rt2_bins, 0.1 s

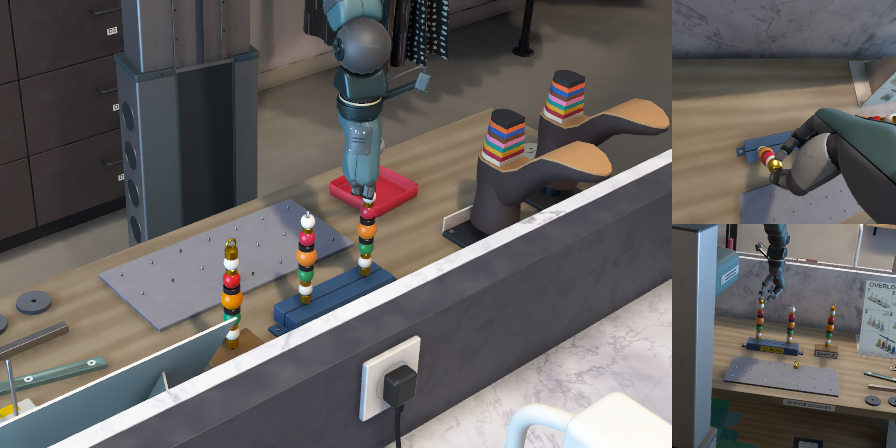R 638 -29 197, -44 40 -81, 60 -53 -59, 4, tips 11 32 124, 17 57 124, 7 45 63. Base. Camera 1837 -829 1048, -72 44 -54, 51 86 4

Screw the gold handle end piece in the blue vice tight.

0 127 129 128 128 128 128 255 125 119 131 128 134 130 128 128 128 128 128 128
